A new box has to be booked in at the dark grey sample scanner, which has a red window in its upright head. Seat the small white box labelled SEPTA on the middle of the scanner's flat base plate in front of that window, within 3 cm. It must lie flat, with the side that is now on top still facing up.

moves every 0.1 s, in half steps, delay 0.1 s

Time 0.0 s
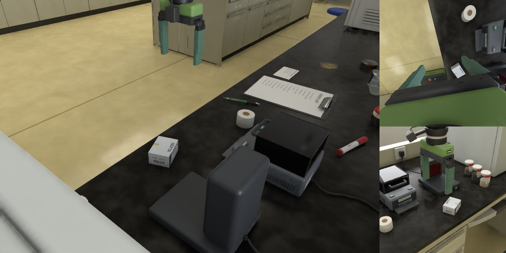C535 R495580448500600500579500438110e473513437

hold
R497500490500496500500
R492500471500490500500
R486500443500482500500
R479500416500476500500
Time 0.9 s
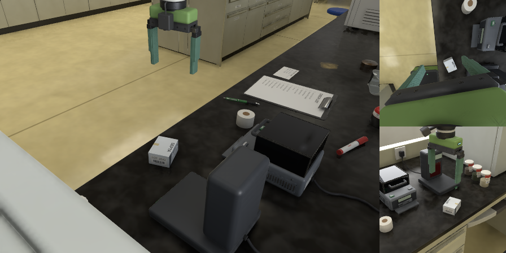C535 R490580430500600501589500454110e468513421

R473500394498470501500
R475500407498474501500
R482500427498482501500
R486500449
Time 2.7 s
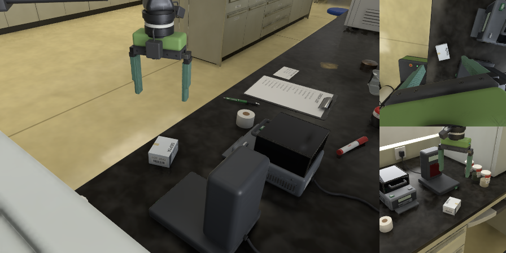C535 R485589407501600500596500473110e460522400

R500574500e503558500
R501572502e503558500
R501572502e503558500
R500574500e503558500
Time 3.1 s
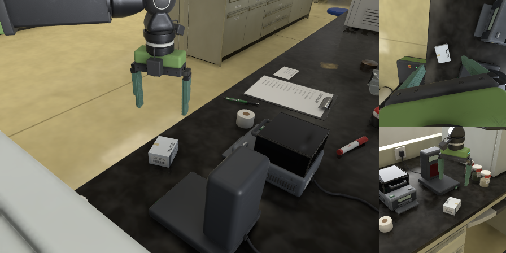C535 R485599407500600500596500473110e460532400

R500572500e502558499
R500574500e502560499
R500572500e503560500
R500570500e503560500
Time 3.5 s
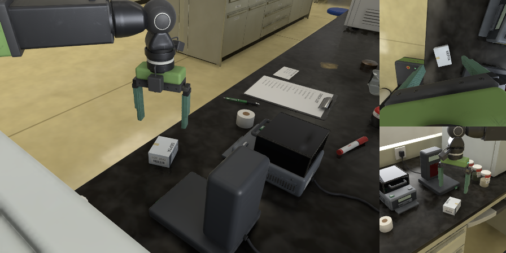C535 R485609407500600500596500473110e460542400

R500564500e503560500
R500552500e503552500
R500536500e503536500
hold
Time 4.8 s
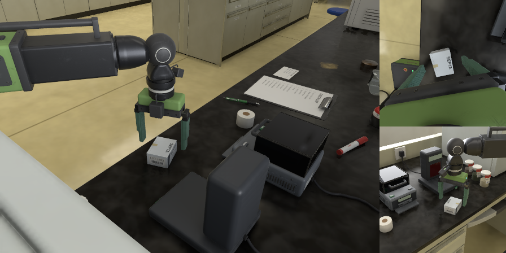C535 R485627407501600500596500473110e460559400

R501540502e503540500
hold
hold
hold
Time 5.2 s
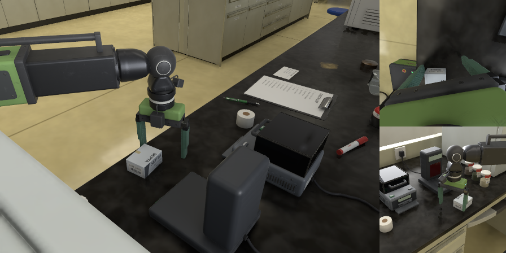C535 R485633407501600500596500473110e460566400

R500500500
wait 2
R486500500500510500500
R470500499500520500500
R450500484500530500500
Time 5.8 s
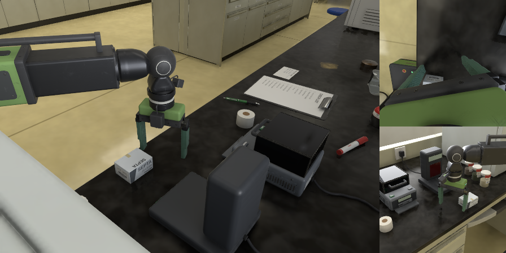C535 R484633407501600500596500472110e460566400

R437500467500536500500
R431500448501540502500
R434500439501542502500
R444500439501538502500
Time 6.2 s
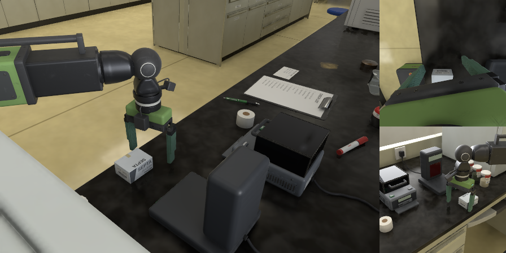C535 R475633403501600500589499454110e451566396

R454500447498534501500
R468500459498522501500
R477500472
hold
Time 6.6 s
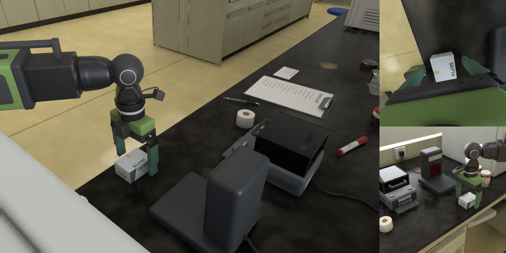C535 R467633394500600500578500438110e442566388

R495500493
hold
hold
hold
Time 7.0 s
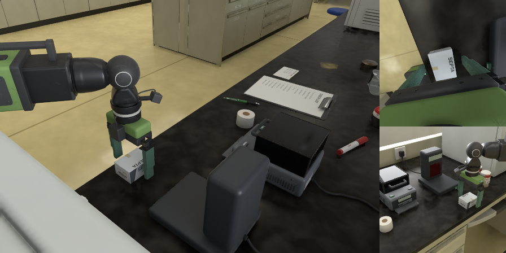C535 R466633392500600500577500437110e441566386

R500500500500500500460
R500500500500500500460
R500500500500500500460
R500500500500500500460
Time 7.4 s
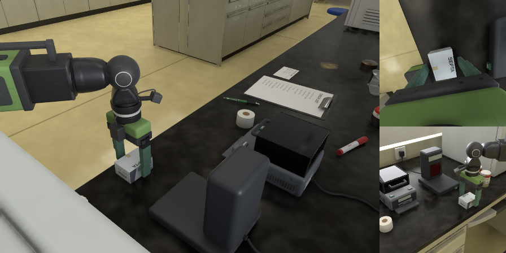C535 R466633392500600500577500437080e441566386

R500500500500500500460
R500500500500500500460
R500500500500500500490
R500500500500500500490
R500500500500500500490
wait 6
R500496500
R500482500e500482500
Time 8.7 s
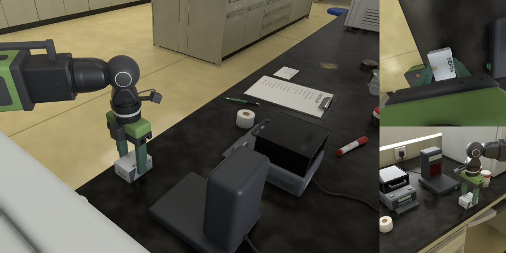C535 R466633392500600500577500437058e441566386

R500464500e500464500
R500446500e500452500
R500436500e500444500
R500438500e500442500
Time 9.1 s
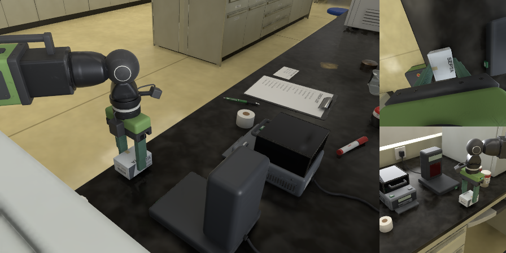C535 R466629392500600500577500437058e441562386

R500446500e500448500
hold
hold
hold
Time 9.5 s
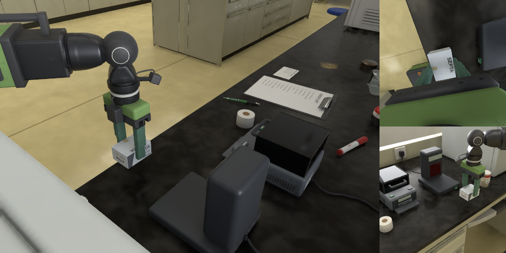C535 R466620392500600500577500437058e441553386

hold
R507500495500510500500
R516498488500522500500
R528498477500534500500
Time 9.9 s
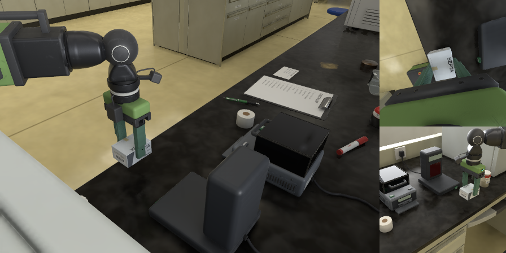C535 R466620392500600500576500435058e441553386

R536500472500542500500
R542500465500546500500
R543500464500546500500
R545500463500546500500
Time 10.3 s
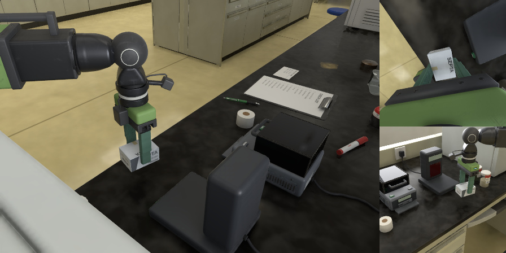C535 R472620387500600500558500419058e446553383

R545500463500546500500
R545500463499548498500
R545500463499548498500
R546500465499548498500
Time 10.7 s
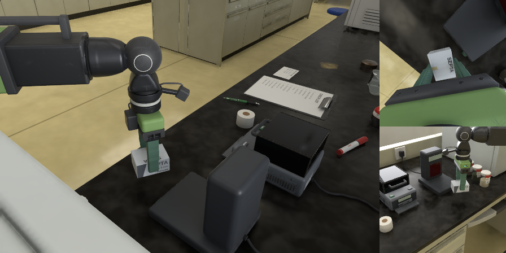C535 R479620381500600500535500406058e454553378

R546498465500546500500
R545498463500546500500
R545500463500546500500
R545500463500546500500
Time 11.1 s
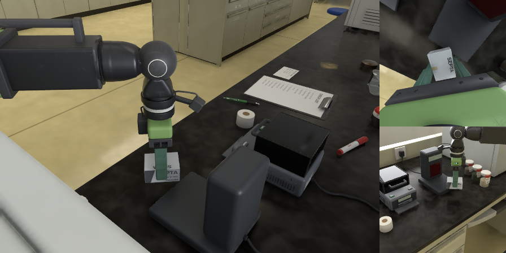C535 R487620375500600500509500400058e461553373

R545500463500548500500
R545500463499548498500
R545500463499548498500
R545500463499546498500
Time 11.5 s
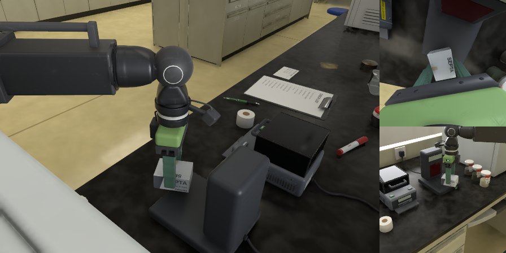C535 R494620369500600500481500402058e468553368

R544500466500546500500
R539500469500546500500
R533498471500546500500
R525498480500542500500
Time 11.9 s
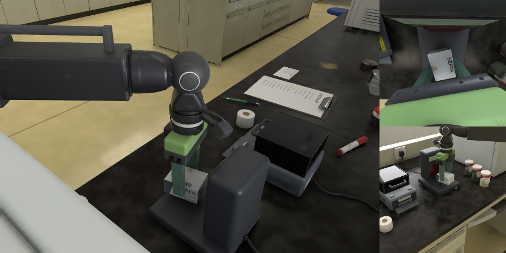C535 R501620363500600500456500410058e475553363

R517500486499536498500
R510500493499524498500
hold
R502500499500506500500
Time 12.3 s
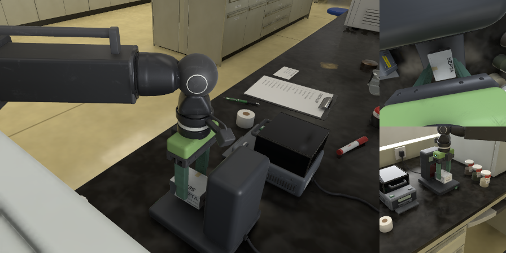C535 R504620361500600500440500420058e479553361

R500500500
hold
hold
R500504500
R500516500e500518500
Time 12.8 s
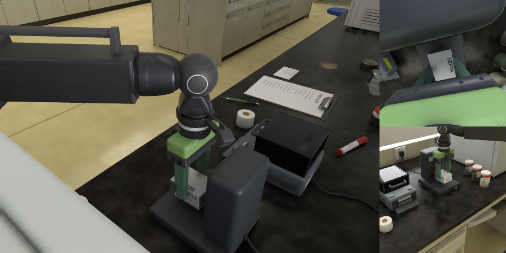C535 R504620361500600500439500421058e479553361

R500532500e500532500
R500540500e500540500
R500534500e500534500
hold
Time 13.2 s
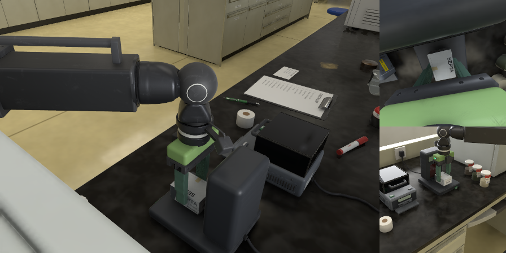C535 R504625361500600500439500421058e479557361

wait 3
R500502500500500500540
R500502500500500500540
R500500500500500500540
R500500500500500500540
R500500500500500500540
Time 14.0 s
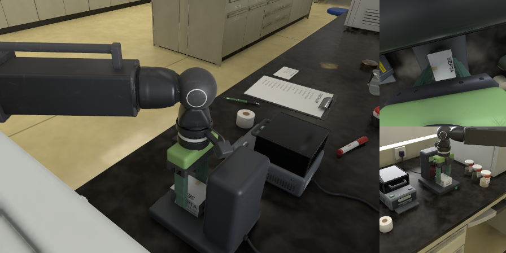C535 R504626361500600500439500421058e479559361

R500502500500500500540
R501500502500500500540
R501500502500500500528
hold
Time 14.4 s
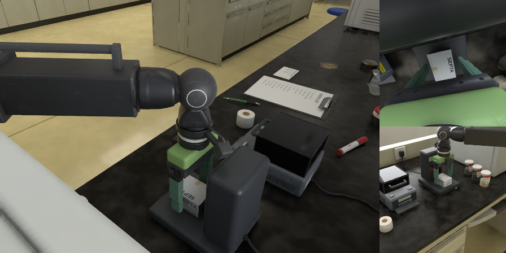C535 R504626361500600500439500421096e479559361

R500500500
hold
hold
hold
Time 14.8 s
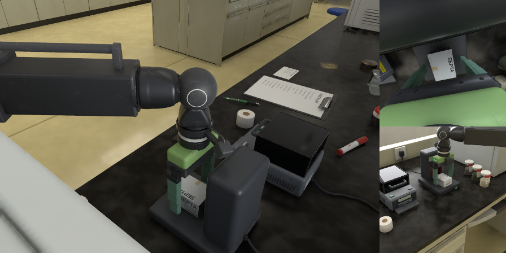C535 R504626361500600500439500421109e479559361

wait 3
R500498500
R500486500e499486498
R500470500e499470498
R500452500e499456498
R500436500e500446500
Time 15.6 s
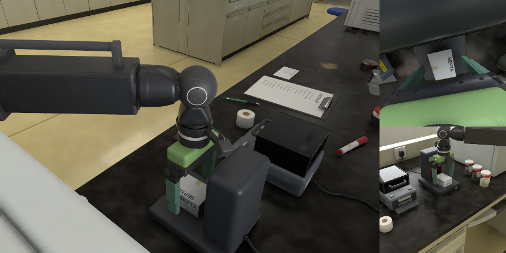C535 R504624361500600500439500421110e479557361

R500426500e500442500
R500426500e500440500
R500428500e500440500
R500428500e500442500
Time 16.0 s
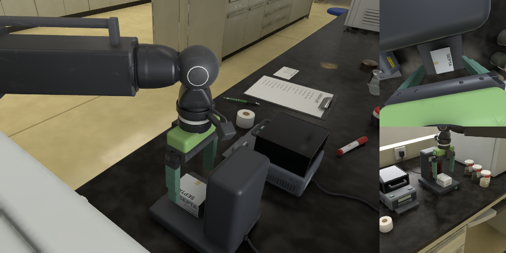C535 R504615361500600500439500421110e479548361

R500428500e500442500
R501434502e500442500
R501448502e500450500
hold
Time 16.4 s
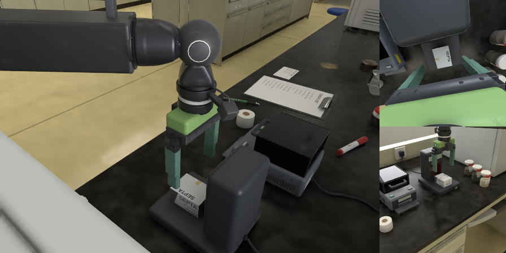C535 R504605361500600500439500421110e479538361

hold
R500498500
hold
hold
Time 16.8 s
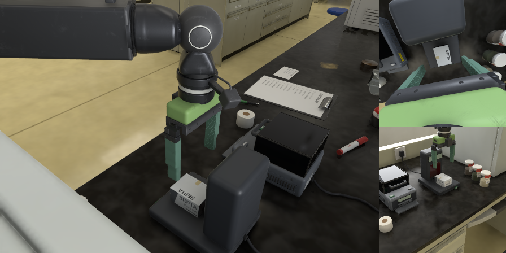C535 R504601361500600500439500421110e479534361

hold
hold
hold
hold
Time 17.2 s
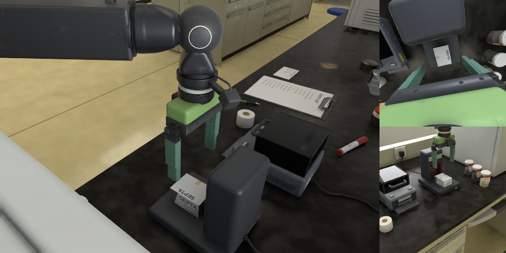C535 R504601361500600500439500421110e479534361

hold
hold
hold
hold
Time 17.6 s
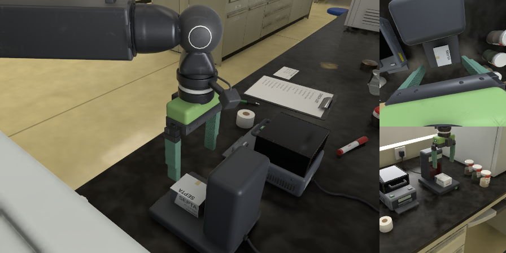C535 R504601361500600500439500421110e479534361

done
